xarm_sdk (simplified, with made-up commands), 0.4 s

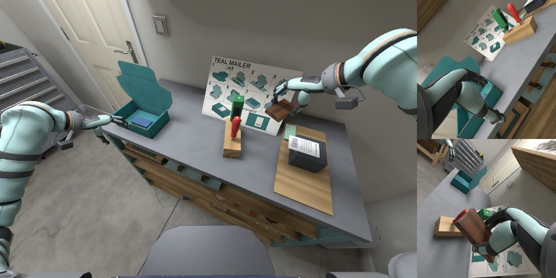R 448 -221 284, 11 7 -99, 75 65 13, 43, tips 13 12 105, 18 68 105, 4 68 105. L 459 343 152, 14 -11 -98, -76 63 -17, 73, tips 13 3 104, 17 -81 105, 3 -82 105. Base. Head 0 46. Camera 117 0 545, 63 0 -78, 0 -100 0
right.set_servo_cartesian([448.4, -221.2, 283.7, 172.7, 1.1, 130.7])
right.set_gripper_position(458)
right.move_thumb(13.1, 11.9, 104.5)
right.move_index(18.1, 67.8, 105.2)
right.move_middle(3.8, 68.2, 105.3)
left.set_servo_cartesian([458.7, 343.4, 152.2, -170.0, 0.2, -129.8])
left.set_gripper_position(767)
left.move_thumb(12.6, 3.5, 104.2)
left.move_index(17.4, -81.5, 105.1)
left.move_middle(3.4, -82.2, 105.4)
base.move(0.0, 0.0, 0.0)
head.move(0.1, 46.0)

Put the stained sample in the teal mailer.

right.set_servo_cartesian([440.9, -203.3, 293.8, 171.9, -0.2, 129.8])
right.set_gripper_position(300)
right.move_thumb(17.1, 53.1, 89.2)
right.move_index(17.1, 40.3, 98.1)
right.move_middle(4.0, 52.5, 101.0)
left.set_servo_cartesian([458.7, 343.7, 152.1, -170.0, 0.1, -129.8])
left.set_gripper_position(768)
left.move_thumb(12.7, 3.5, 104.3)
left.move_index(17.2, -81.8, 105.1)
left.move_middle(3.8, -82.8, 105.1)
head.move(0.2, 46.0)
